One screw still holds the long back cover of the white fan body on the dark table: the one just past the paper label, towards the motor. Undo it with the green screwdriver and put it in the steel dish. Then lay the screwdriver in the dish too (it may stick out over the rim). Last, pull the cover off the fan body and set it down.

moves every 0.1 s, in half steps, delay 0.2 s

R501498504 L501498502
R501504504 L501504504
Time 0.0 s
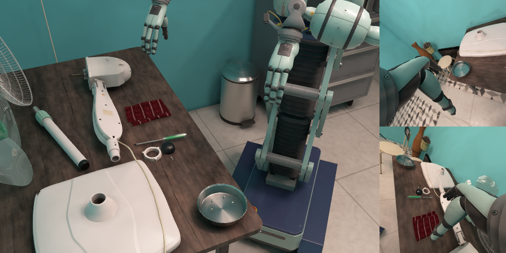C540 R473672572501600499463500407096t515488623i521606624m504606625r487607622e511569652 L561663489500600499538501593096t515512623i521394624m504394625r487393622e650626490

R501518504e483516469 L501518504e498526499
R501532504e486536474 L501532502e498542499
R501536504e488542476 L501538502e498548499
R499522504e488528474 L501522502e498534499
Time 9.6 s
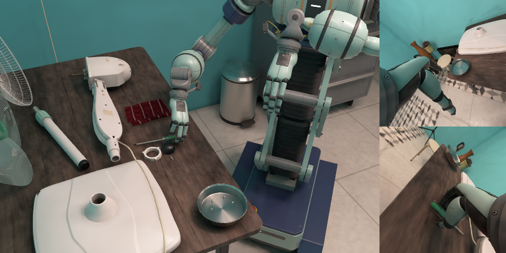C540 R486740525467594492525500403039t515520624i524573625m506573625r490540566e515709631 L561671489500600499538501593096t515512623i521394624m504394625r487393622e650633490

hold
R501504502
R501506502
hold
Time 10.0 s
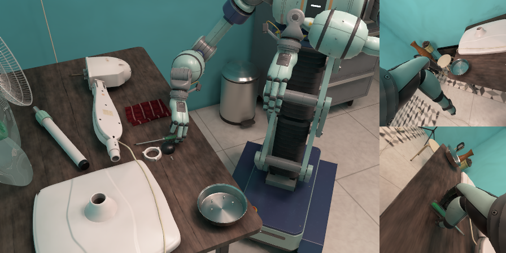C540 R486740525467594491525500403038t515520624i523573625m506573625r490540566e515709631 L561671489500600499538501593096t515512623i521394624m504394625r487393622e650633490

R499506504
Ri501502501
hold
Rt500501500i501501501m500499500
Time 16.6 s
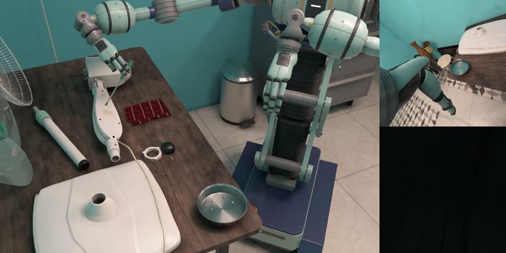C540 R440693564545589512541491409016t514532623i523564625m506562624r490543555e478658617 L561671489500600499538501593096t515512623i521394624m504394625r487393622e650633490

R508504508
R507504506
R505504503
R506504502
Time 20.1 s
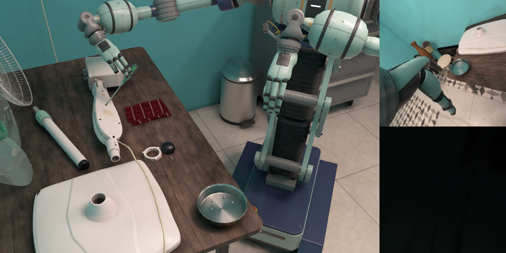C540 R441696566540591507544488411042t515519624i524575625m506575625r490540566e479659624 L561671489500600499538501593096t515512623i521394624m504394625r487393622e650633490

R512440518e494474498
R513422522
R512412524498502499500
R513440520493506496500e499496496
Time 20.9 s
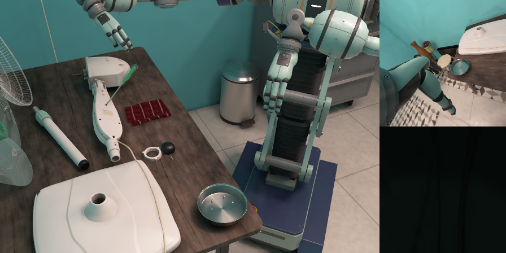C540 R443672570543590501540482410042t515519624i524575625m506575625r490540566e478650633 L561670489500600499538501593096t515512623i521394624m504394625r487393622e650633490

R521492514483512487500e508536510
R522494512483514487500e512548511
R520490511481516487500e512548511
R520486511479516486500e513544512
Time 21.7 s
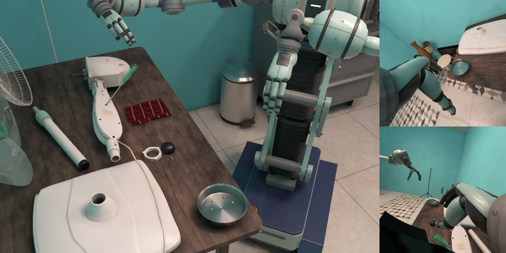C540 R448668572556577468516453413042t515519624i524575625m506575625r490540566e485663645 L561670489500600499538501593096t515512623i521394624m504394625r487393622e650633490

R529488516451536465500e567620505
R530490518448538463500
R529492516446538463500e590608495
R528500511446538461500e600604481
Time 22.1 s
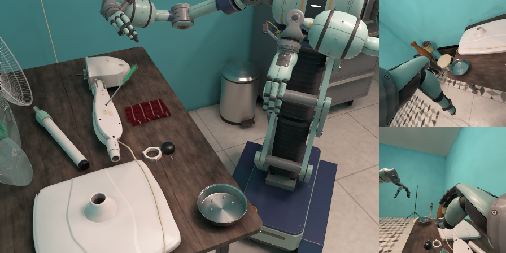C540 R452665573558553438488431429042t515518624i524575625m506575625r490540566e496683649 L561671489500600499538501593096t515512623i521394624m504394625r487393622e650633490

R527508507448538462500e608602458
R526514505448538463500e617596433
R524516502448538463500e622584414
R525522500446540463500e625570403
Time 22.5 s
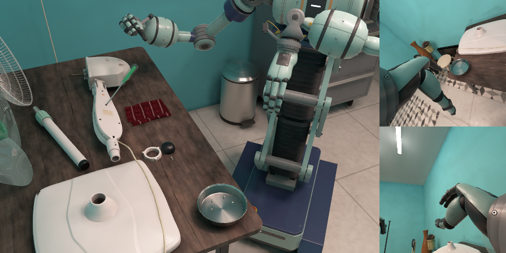C540 R457663574544508411451419469042t515518624i524575625m506575625r490540566e520707647 L561671490500600499538501593096t515512623i521394624m504394625r487393622e650633490

R525526498446540463500
R524528496448538463500
R522530493448536463500e613514379
R523532492449536464500e601498390
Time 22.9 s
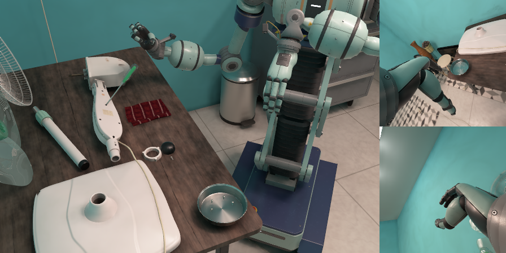C540 R461666574512462408428433518042t515518624i524575625m506575625r490540566e548722629 L561671490500600499538501593096t515512623i521394624m504394625r487393622e650633490

R516524494465526474500e567492418
hold
R499500504497502497500
R498500506
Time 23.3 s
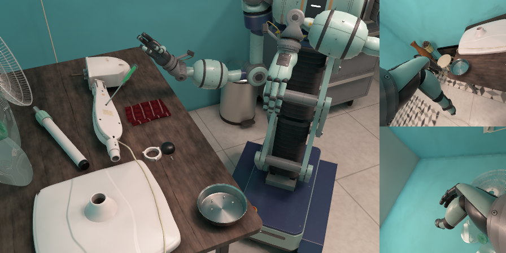C540 R464671573479435427424464555042t515518624i524575625m506575625r490540566e570723608 L561671489500600499538501593096t515512623i521394624m504394625r487393622e650633490

hold
Rt504501501i500503500m500501500
Rt525513500i501516500m500510502r500499505
Rt547535488i503545490m500532502r499506530
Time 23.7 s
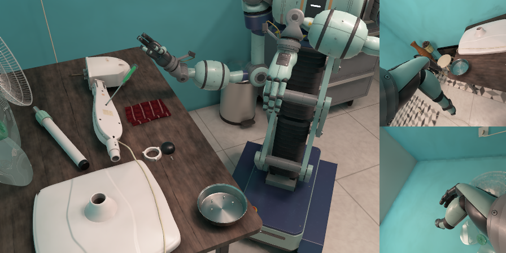C540 R464671573477434429424466556042t515518624i524575625m506575625r490540566e571723607 L561671490500600499538501593096t515512623i521394624m504394625r487393622e650633490

Rt550555471i502554481m499556493r495544553
Rt526565457i501545477m498564477r493589537
Rt495556459m498540481r494595504
Rt484534475i500509492m499517488r496561482
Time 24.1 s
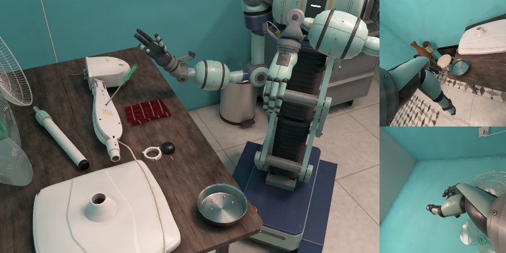C540 R464671573477434429424466556049t561548615i526616618m506607628r489546598e571723607 L561671489500600499538501593096t515512623i521394624m504394625r487393622e650633490

Rt492510493i500503497m500506494
Rt498501500i499488507m500496502r500505494
Rt502497503i498464512m500472512r501486507
Rt501497503i497452506m500448510r503460512
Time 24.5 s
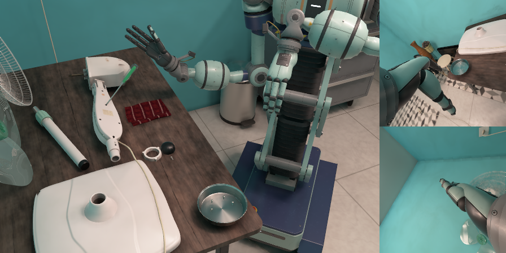C540 R464671573477434429424466556027t559602575i526639602m504648608r482640603e571723607 L561671489500600499538501593096t515512623i521394624m504394625r487393622e650633490

Ri498459497m500445499r504447506
Rt504497501i499476491r503457497
hold
Rt503498501m500496498r500491496
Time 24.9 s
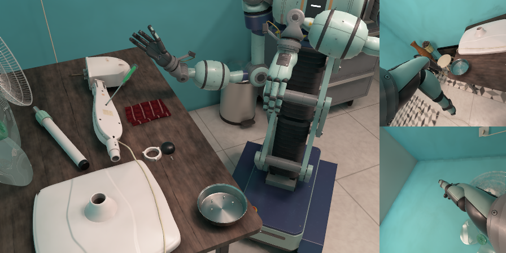C540 R464671573477434429424466556000t561598579i523591610m504599618r485602614e571723607 L561671489500600499538501593096t515512623i521394624m504394625r487393622e650633490

Ri500499500r500496497
Re487502501
Re484504523
Re478504538
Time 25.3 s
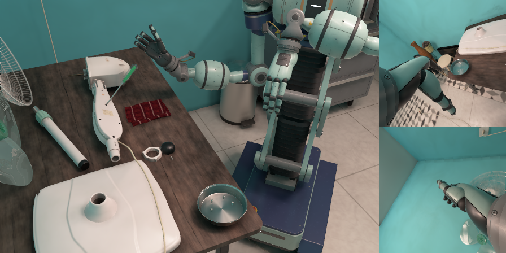C540 R464671573477434429424466556000t565596580i523581605m504584612r487579607e571723607 L561671489500600499538501593096t515512623i521394624m504394625r487393622e650633490

Re477504541
R501500502e475502541
Re471502540
R500500500502500501500e469500539
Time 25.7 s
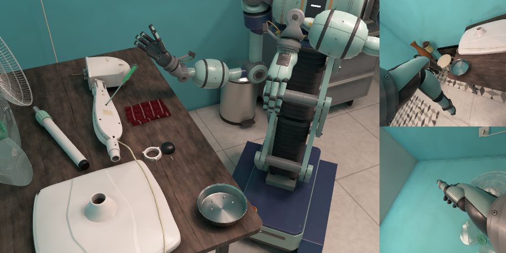C540 R464670573477434429424466556000t565596580i523581605m505584611r487578606e569724616 L561670489500600499538501593096t515512623i521394624m504394625r487393622e650633490

Re467498539
Re465496538
Re465494538
Re461492537
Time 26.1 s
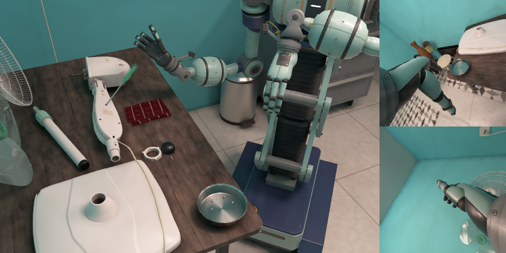C540 R464671573477434428425465556000t565596580i523581605m505584611r487578606e565723627 L561671489500600499538501593096t515512623i521394624m504394625r487393622e650633490

Re459490537
Re455488538
Ri500499499m500499499r500499500e451486537
R494510490498502499500i500489495m500489494r501489494e457494507
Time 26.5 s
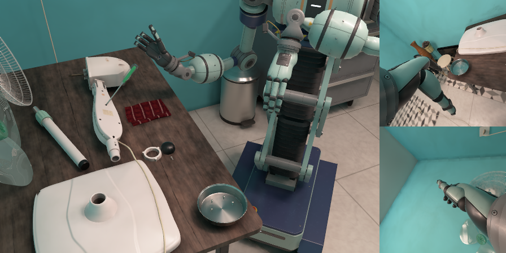C540 R464671573477434428425465556000t565596580i523581605m505584611r487578606e559721638 L561671489500600499538501593096t515512623i521394624m504394625r487393622e650633490

R482528473497508497500i500487493m500486492r501487492e468510458
R470540465497508497500i500488493m500486492r501487492e463512443
R463544468i500497498m500497498r500497498e451506452
R462542473i500497498m500497497r500497498
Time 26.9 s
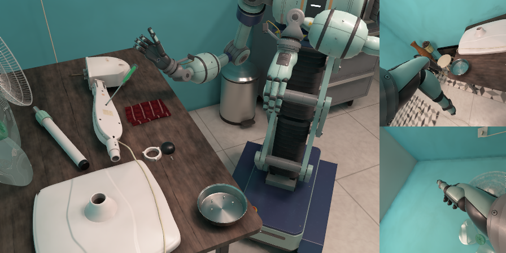C540 R462674570475433430426467558000t565596580i523572601m505575606r487569601e552720642 L561670490500600499538501593096t515512623i521394624m504394625r487393622e650633490

R462540480m500498499
R467534483501500498500
R473528485
R481524487
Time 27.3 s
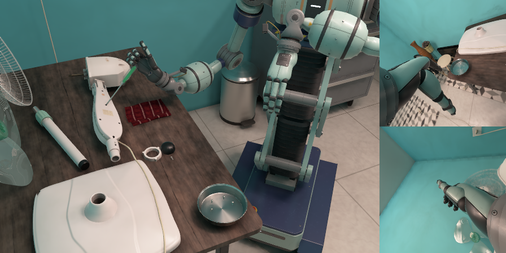C540 R453683564473433431426468560000t565596580i523566597m505568602r488563597e543720635 L561671489500600499538501593096t515512623i521394624m504394625r487393622e650633490

R484518490
R489510495
hold
hold
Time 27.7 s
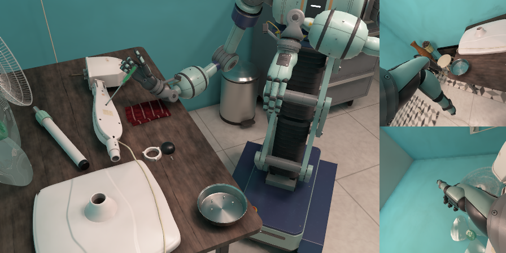C540 R448689560473433431426468559000t565596580i523565596m505567602r488563596e539720631 L561671489500600499538501593096t515512623i521394624m504394625r487393622e650633490

R501498502i500500499m500500499r500499499
R496492499i499494492m500493492r500493492
R489484493503502497500i499492490m500491489r500492489
R484480490504502493500i500492490m500491489r500492489
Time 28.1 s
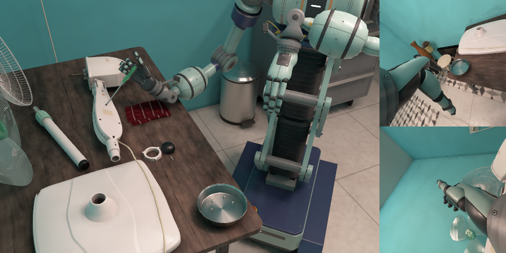C540 R447689560473433431426468559000t565596580i523565596m505567601r488562596e538720630 L561671489500600499538501593096t515512623i521394624m504394625r487393622e650633490

R482480489504502491500i501499499m501499499r500499499
R480480489507504489500i500499499m501499499r500499499
R482484489507504489500i500499498m501499498r500499498
R491490496i500498497m500498497r500498497
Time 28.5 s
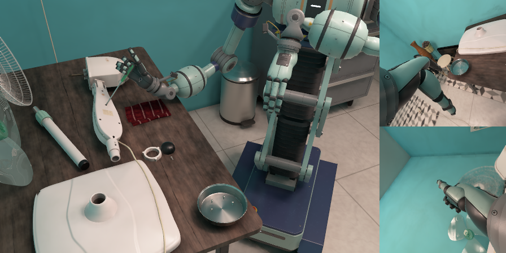C540 R443685557468437429426470560000t565596580i523558587m505559591r488554586e538720629 L561671489500600499538501593096t515512623i521394624m504394625r487393622e650633490

Ri500498497m500498496r500498497
Ri500498496m500498496r500498497
R501498502500500500500
Rm500499498r500499498
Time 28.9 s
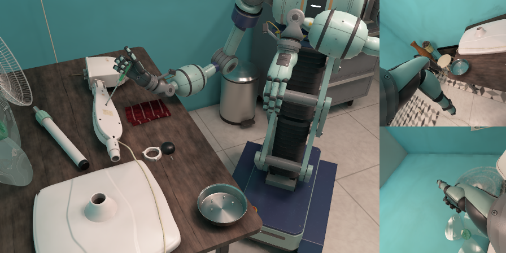C540 R441684556465440428425471560000t565596580i522556583m505557588r488552583e538720627 L561671489500600499538501593096t515512623i521394624m504394625r487393622e650633490

R499498502501500498500m500499498
R496496499503502497500i500499498r500499498
R489492493506502493500m500499498
R481488487510504486500i500499498m500499498r500499498
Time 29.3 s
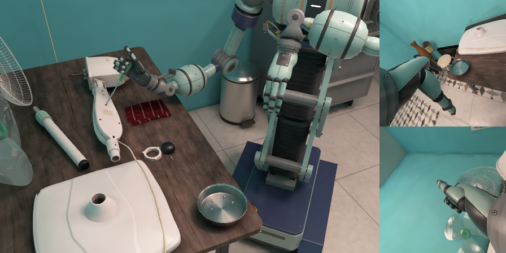C540 R441684556464441428425472560000t565596580i522555581m505555584r488551580e538720627 L561671489500600499538501593096t515512623i521394624m504394625r487393622e650633490

R472486480513506481500i500499498m500499497r500499498
R470486473516508479500i500499498r500499498
R468488471516506477500i500499498m500499498
R468490471516506477500i500499498m500499498r500499498
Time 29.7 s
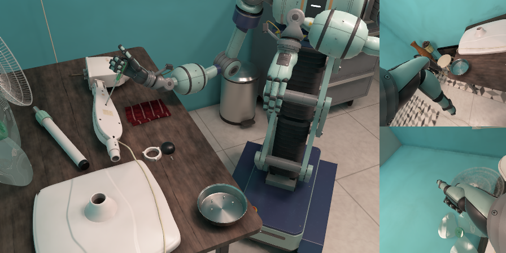C540 R436681552456452425425475561000t565596580i522553579m505554581r488550578e540721622 L561670490500600499538501593096t515512623i521394624m504394625r487393622e650633490

R470492473516506479500i500499498m500499498
R473496476515504483500i500499498m500499498r500499498
R478498482512502487500i500499498m500499498
R488500491r500499498
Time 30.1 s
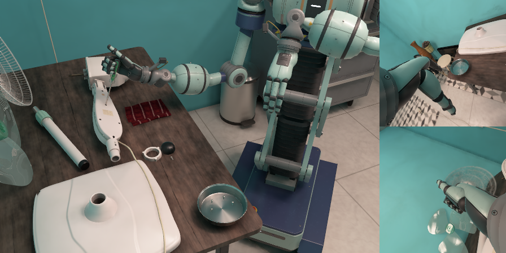C540 R429680545446469422424479561000t565596580i522552577m505553579r488549577e546721602 L561671489500600499538501593096t515512623i521394624m504394625r487393622e650633490

R496500499501500496500m500500498
Rm500500499
Rm500500499
hold
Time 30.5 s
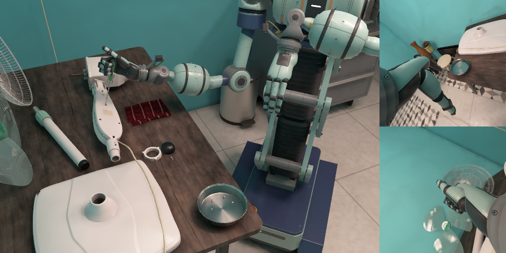C540 R426680543444476421423481561000t565595580i522552576m505552577r488548575e547719591 L561670490500600499538501593096t515512623i521394624m504394625r487393622e650633490

Ri500500498m500500498r500500498
Ri500499497m500499497r500499497
Ri500499496m500499496r500499496
R499502504i500499495m500499495r500499495
R497508503i500499495m500499495
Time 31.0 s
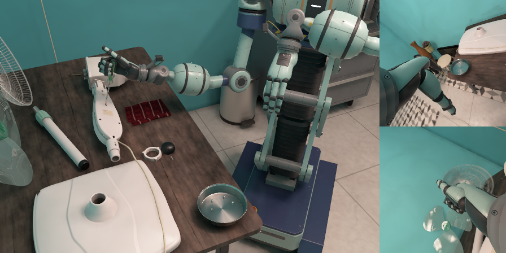C540 R426680543444476421423481561000t565595580i522551574m505552575r488547574e547718590 L561671489500600499538501593096t515512623i521394624m504394625r487393622e650633490

R498512501499496502500i500499495m500500494r500499495
R504514501505480503500i500500495m500500494r500500495
R510516501512460503500i500500495m500500494r500500495
R515518500514450504500i500500495m500500494r500500495
